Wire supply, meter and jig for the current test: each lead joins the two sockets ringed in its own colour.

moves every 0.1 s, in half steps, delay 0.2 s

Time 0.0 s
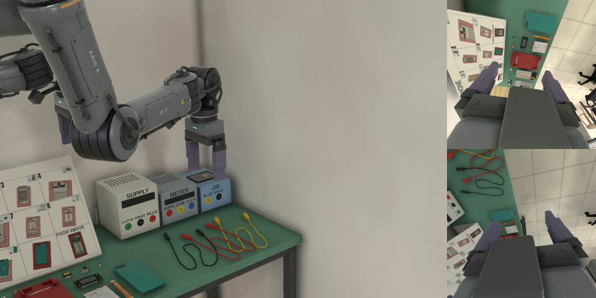C518 R488611562500600500561500421094e450560480 L409596575500600500561500421094e329556535

hold
B504498500
B513494500
B525488500
B536482500
B545478500
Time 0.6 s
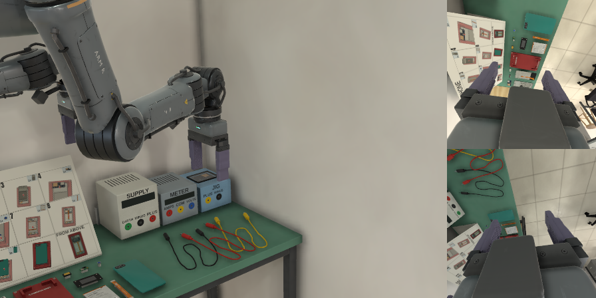C518 R493611563500600500561500421094e456560481 L414596576500600500561500420094e335556536

B552475500
B555473501
B555473501
B551474500
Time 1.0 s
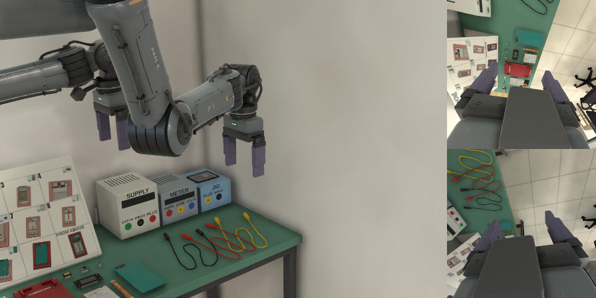C518 R517611568500600500561500421094e480560486 L438596581500600500561500421094e358556541

B545478500
B537482500
B526487500
B513493500
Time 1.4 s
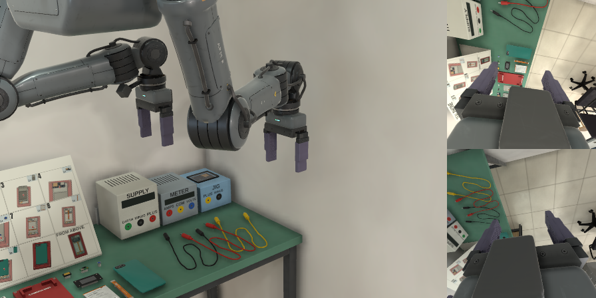C518 R540611573500600500561500421094e502560490 L461596585500600500561500421094e381556545

hold
hold
hold
hold
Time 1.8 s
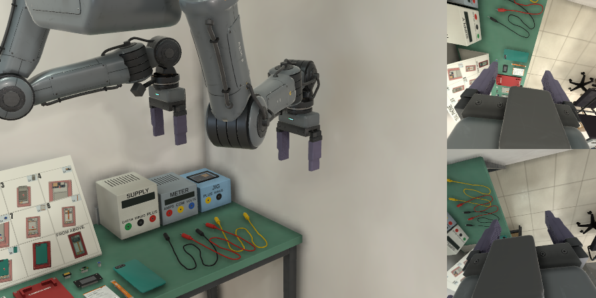C518 R543611573500600500561500421094e506560491 L464596586500600500561500421094e384556546

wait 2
R500502500 L500502500
R500510500e500510500 L500510500e500510500
R500522500e500522500 L500522500e500522500
R500532500e500534500 L500532500e500534500
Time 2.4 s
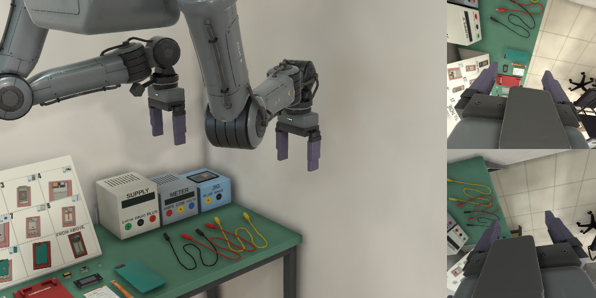C518 R543611573500600500561500421094e506560491 L464597586500600500561500421094e384556546

R500540500e500540500 L500540500e500540500
R500548500e500542500 L500548500e500542500
R500550500e500542500 L500550500e497540499
R500548500e500540500 L500548500e497540499
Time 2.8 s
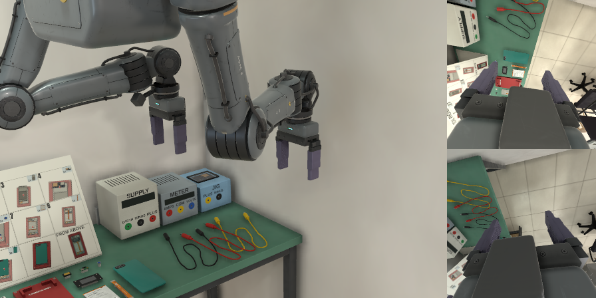C518 R543620573500600500561500421094e506568491 L464605586500600500561500421094e384565546

R500540500e500540500 L500540500e500540500
R500538500e500540500 L500538500e500540500
R500540500e500540500 L500540500e500540500
R500538500e500540500 L500538500e500540500
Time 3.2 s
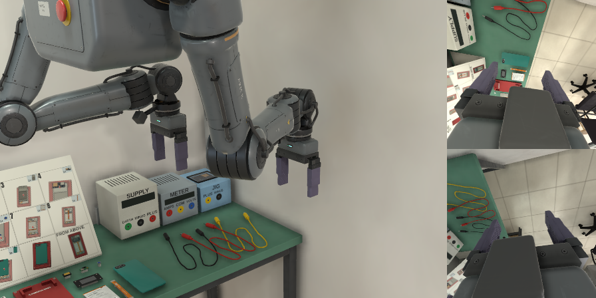C518 R543630573500600500561500421094e506577491 L464615586500600500561500421094e384573545

R500538500e500540500 L500540500e500540500
R500538500e500540500 L500538500e500540500
R500540500e500540500 L500538500e500540500
R500540500e500540500 L500540500e500540500
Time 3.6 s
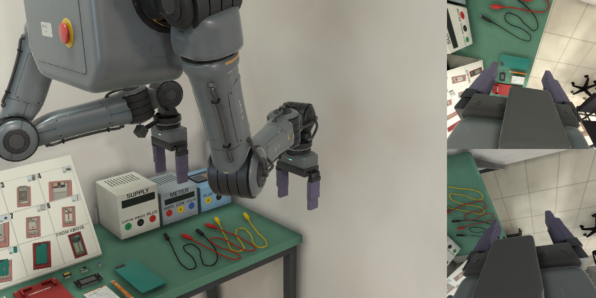C518 R543638573500600500561500421094e506586491 L464624586500600500561500421094e384582545

R500540500e500540500 L500540500e500540500
R500540500e500540500 L500540500e500540500
R500540500e500540500 L500540500e500540500
R500538500e500540500 L500540500e500540500
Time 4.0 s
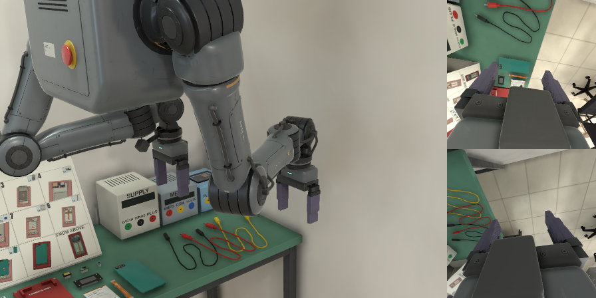C518 R543647573500600500561500421094e506595491 L464632586500600500561500421094e384591545

R500538500e500540500 L500538500e500540500
R500538500e500540500 L500538500e500540500
R500536500e500540500 L500534500e500540500
R500528500e500540500 L500528500e503542501
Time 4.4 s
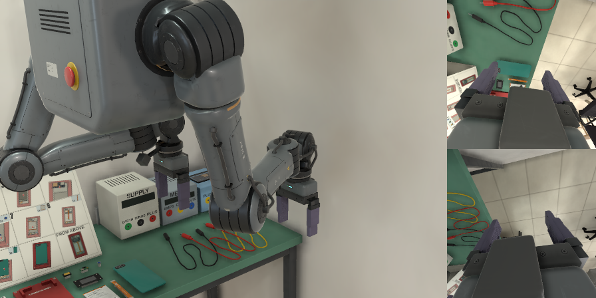C518 R543657573500600500561500421094e506604491 L464642586500600500561500421094e384600545

R500518500e500528500 L500518500e503528501
hold
hold
hold
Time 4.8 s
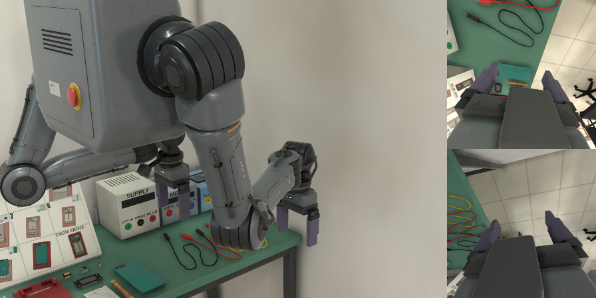C518 R543661573500600500561500421094e506610491 L464646586500600500561500421094e384606546

hold
L500502500500498500460
L498506510502492499460
L497510519506484498460
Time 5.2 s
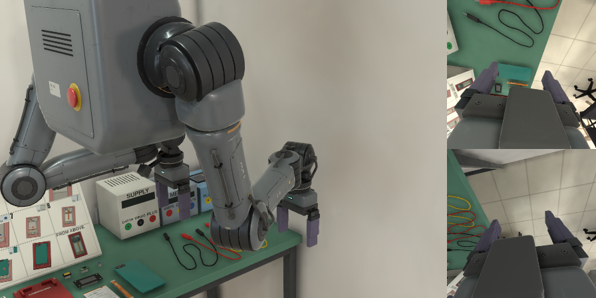C518 R543661573500600500561500421094e506609491 L464646586500600500561500421094e384606546

L494514526508476499500
L492518534510470498500
R500500500 L491520536511466495460
L491522536511466495460
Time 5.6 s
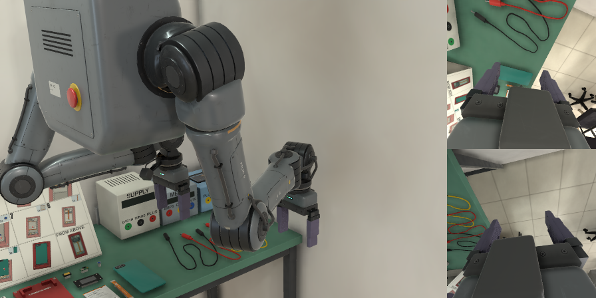C518 R543661573500600500561500421094e506609491 L463650592501600507576504435063e382605549

L489522537510466498473
L491520536510466498500
L491518536511466495500
L491520536511466495500
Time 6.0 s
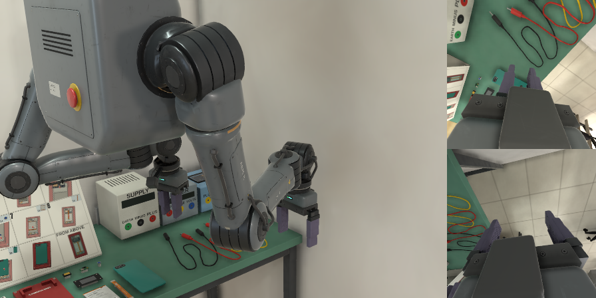C518 R543661573500600500561500421094e506609491 L461654599500599514589506454028e377604556

L490520534512466497500
L491520536512466497500
L489520537510466498500
L489520535509466496500
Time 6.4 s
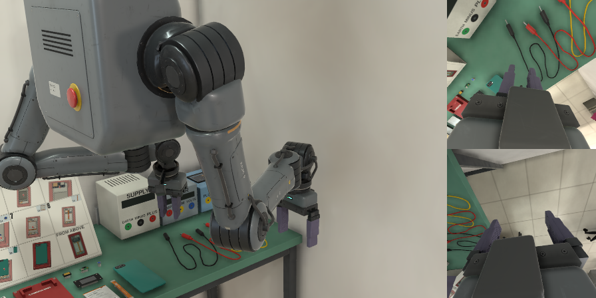C518 R543661573500600500561500421094e506609491 L459658607498597522598507480028e374602567

L490518534511468495500
L490520534510468498500
L491520536510466498500
L491518536511466495500
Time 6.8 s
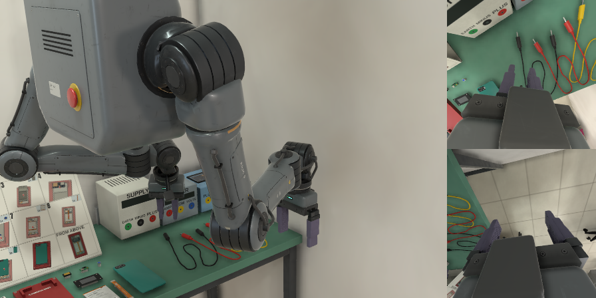C518 R543661573500600500561500421094e506609491 L456663616493595529599505509028e373600576

L490518532511468495500
L489518531508470499500
L493514525506478500500
L497508514506486498500
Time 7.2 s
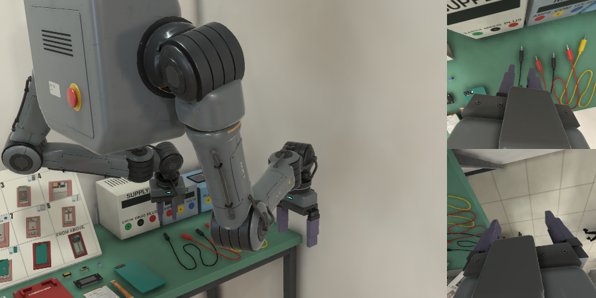C518 R543661573500600500561500421094e506609491 L454667623488593534595501530028e375599584

L496504506504492498500
hold
L500500500
hold
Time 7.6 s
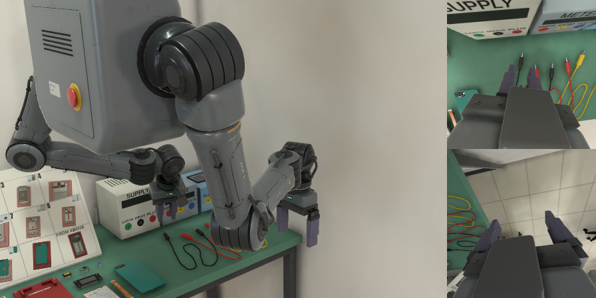C518 R543661573500600500561500421094e506609491 L453668625486593535593500537028e376599586

L500504500
L498526505
L496550512500502500500
L496562512
L496560510500502500500
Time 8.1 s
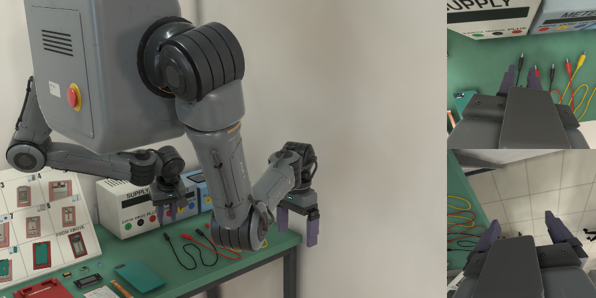C518 R543661573500600500561500421094e506609491 L453672626486593535593500537028e377601583

L496550506
L499536503
L500520500
hold
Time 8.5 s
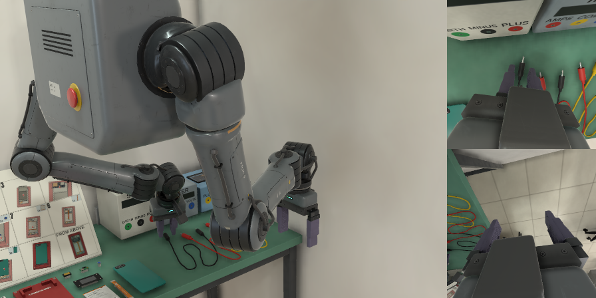C518 R543661573500600500561500421094e506609491 L452684627486593535593500536028e381604579

hold
L500500500500500500472
hold
hold
hold
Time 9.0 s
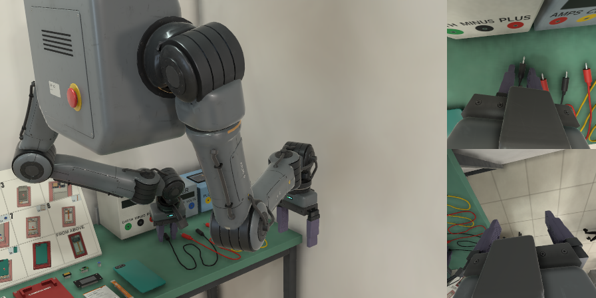C518 R543661573500600500561500421094e506609491 L452685627487593535593500536028e381604579

hold
hold
L500496500
L500476500
L496456500500498500500
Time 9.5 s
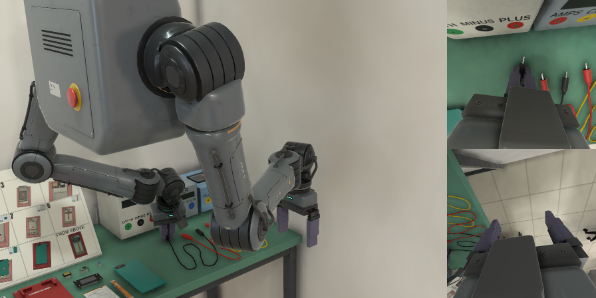C518 R543661573500600500561500421094e506609491 L452685627487593535593500536011e381604579

L483456501500488500500
L469470498500476500500
L462486496500470500500
L462498496500470500500
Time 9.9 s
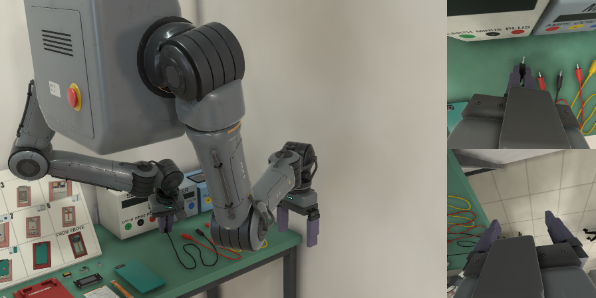C518 R543661573500600500561500421094e506609491 L450677627485593535591500541011e377602580

L471502499501476502500
L480502500501484502500
L491500499500492500500
L496500500
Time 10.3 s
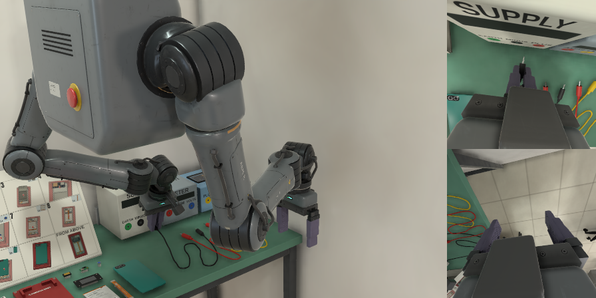C518 R543661573500600500561500421094e506609491 L443676626478592531581500558011e376601579

hold
hold
L490500502
L480500504
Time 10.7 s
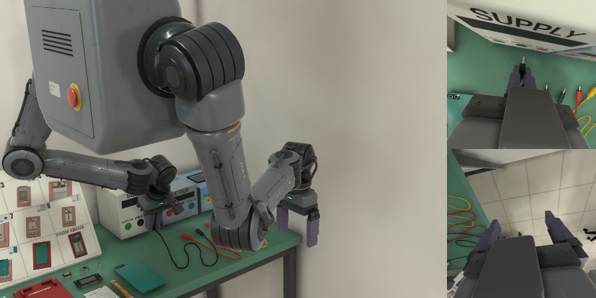C518 R543661573500600500561500421094e506609491 L442676626477593530580500560011e376601578

L479500507
L485500511
L488500514
L487500516
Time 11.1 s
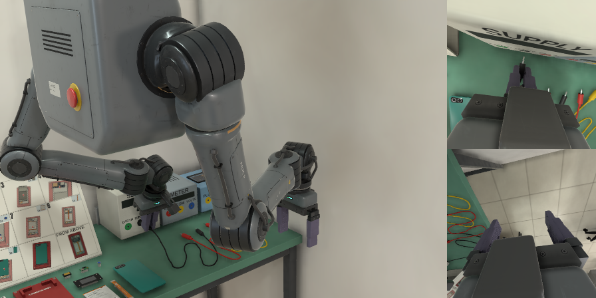C518 R543661573500600500561500421094e506609491 L438677628477593530580500560011e374601574

L486498519501500502500
L483498522
L479498528503498503500
L478498531
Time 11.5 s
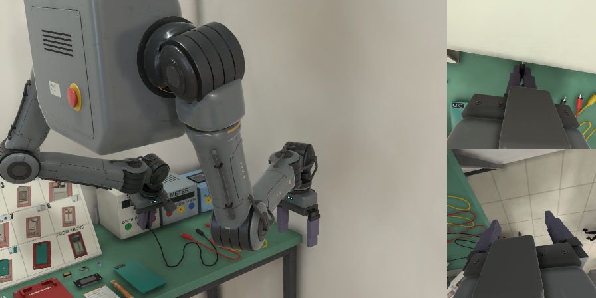C518 R543661573500600500561500421094e506609491 L436676630477593530580500560011e374602571

L478498531505500502500
L483498522
L490498513
L499500503503500503500
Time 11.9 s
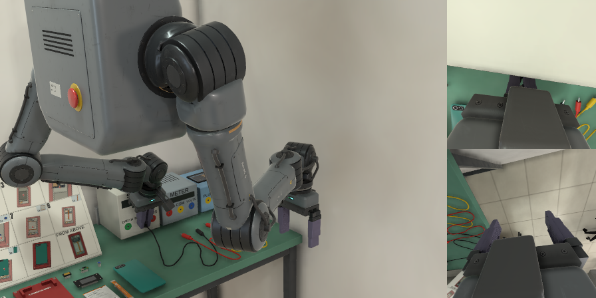C518 R544661572500600500561500421094e506609491 L435676632478593530580500560011e375602569

L501500497
L504500494500500500500
L504500494
hold
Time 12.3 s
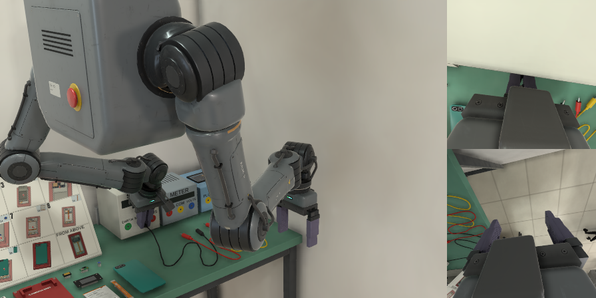C518 R543661574500600500561500421094e506609491 L435676632477592531580500560011e374601572

hold
L504500494500500500517
hold
L504500494497500499500
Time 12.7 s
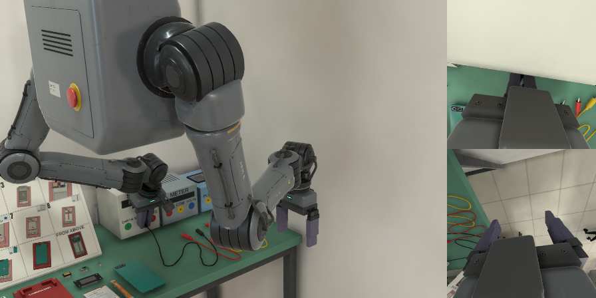C518 R543661574500600500561500421094e506609491 L435676632477592531580500560011e374601573

hold
hold
hold
L503490497
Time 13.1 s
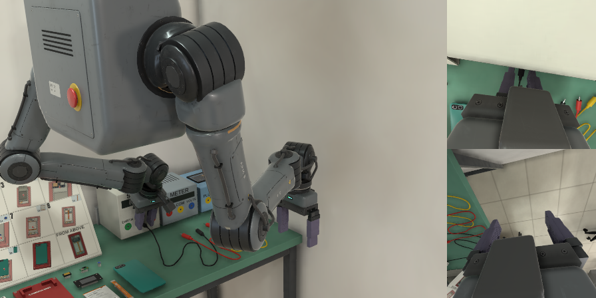C518 R543661573500600500561500421094e506609491 L436677631477593530580500560028e374602571

L508472488
L529464486500496500500
L557470485500492500500
L582482488500488500500
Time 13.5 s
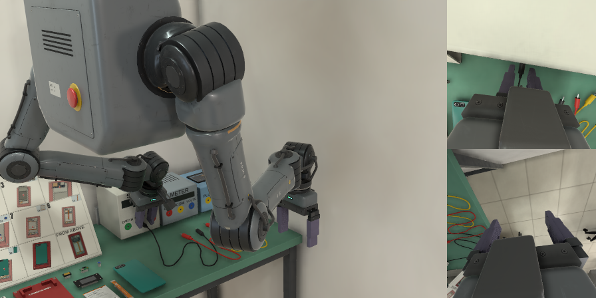C518 R543661573500600500561500421094e506609491 L437673629477593530580500561028e373600576

L592496488500486500500
L592504488500486500500
L588510487498486501500
L573512489497488499500
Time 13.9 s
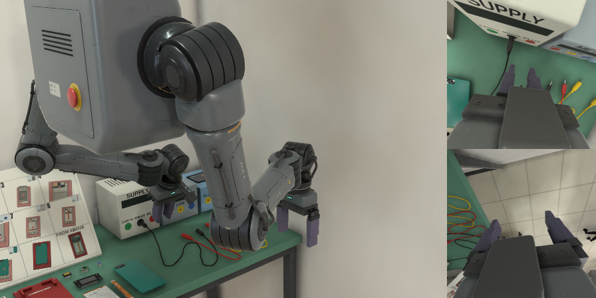C518 R543661573500600500561500421094e506609491 L457670626474592528573500569028e387604590

L553512491499492498500
L529508497
L511502500
L502500499
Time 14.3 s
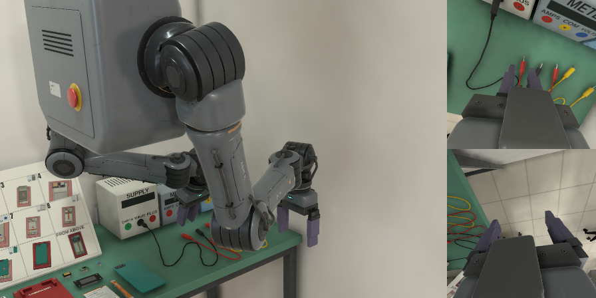C518 R543661573500600500561500421094e506609491 L469672625472593526568500573028e399607592

hold
hold
hold
L493520505
L489540509
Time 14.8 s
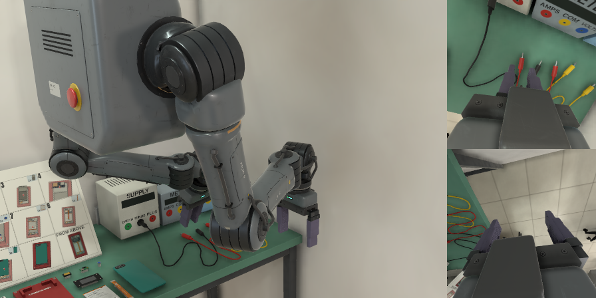C518 R543661573500600500561500421094e506609491 L470672625473593526568500573028e400607592

L490546506
L495542504
L499536503
L500528500
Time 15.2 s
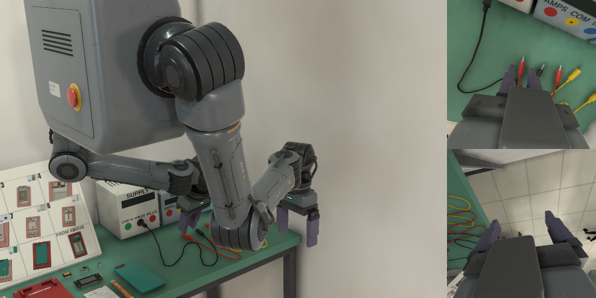C518 R543661573500600500561500421094e506609491 L468680626472593526568500573028e401609587

L500516500
hold
hold
L501500502500500500472
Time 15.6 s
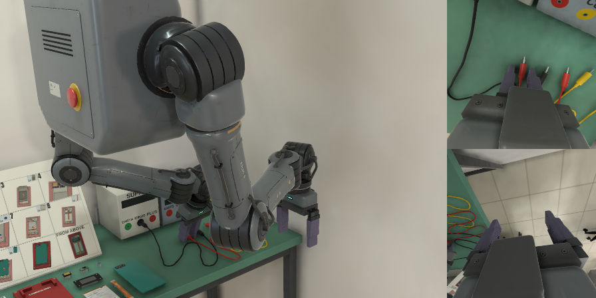C518 R543661573500600500561500421094e506609491 L468685626473593526568500573028e402610585

L500500500
hold
hold
hold
hold
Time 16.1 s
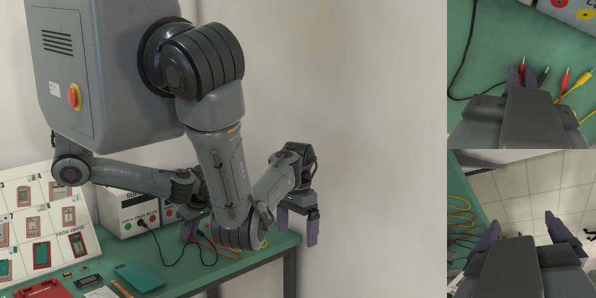C518 R543661573500600500561500421094e506609491 L468685626472593526568500573011e402610585

L500496500
L500478500
L496462502
L474458511500506500500
L453466517500514500500
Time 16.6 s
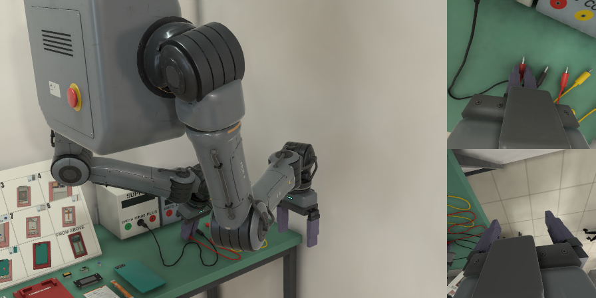C518 R543661573500600500561500421094e506609491 L468682626473593526568500573011e400609587

L436482522500518500500
L435496525501518502500
L448502520501514502500
L465502515500510500500
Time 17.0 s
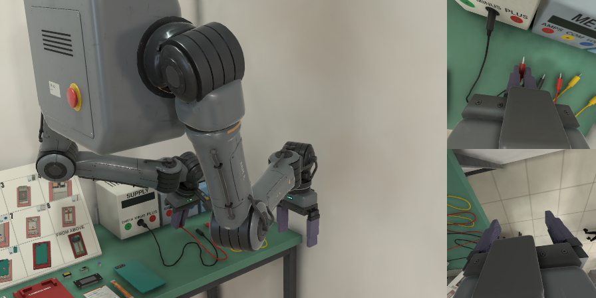C518 R543661573500600500561500421094e506609491 L455676631476593529577500564011e388606584

L483502507
hold
hold
hold
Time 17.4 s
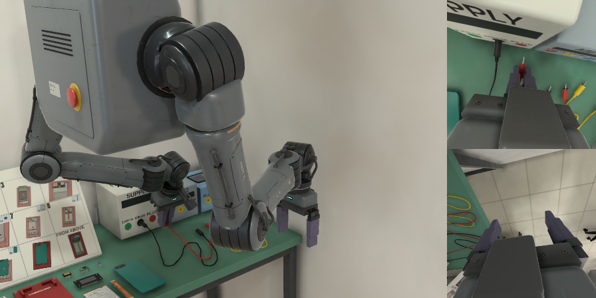C518 R543661573500600500561500421094e506609491 L450677633477593530580500561011e384605581

L488498503
L478498505
L479500507500502500500
L485500511
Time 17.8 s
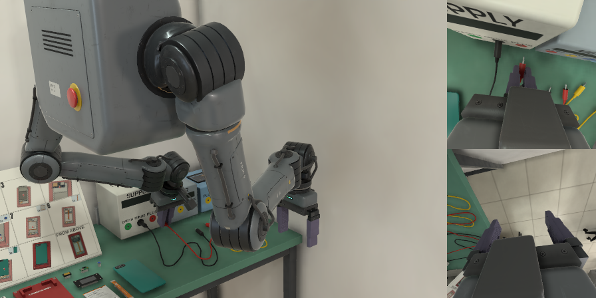C518 R543661573500600500561500421094e506609491 L448676633477593530579500561011e383605579

L488500514
L489500515
L486498519
L483498522503500501500
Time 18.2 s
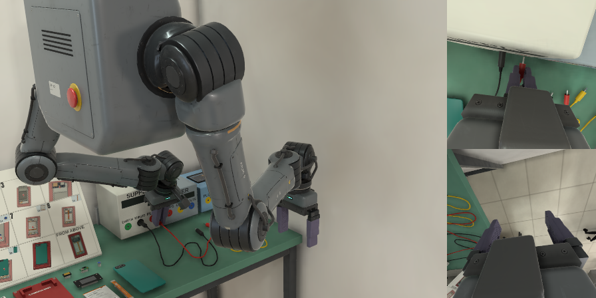C518 R543661573500600500561500421094e506609491 L445676636478593530580500560011e382605577

L480498526
L478498531503498503500
L482496525
hold
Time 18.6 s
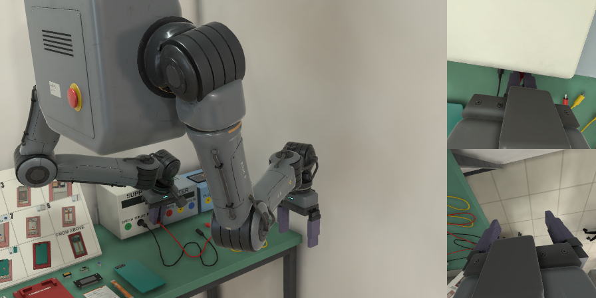C518 R544661573500600500561500421094e506609491 L443676638478593530580500560012e383606575

L490498513
L497498503503500503500
L501498497503500501500
L502500495
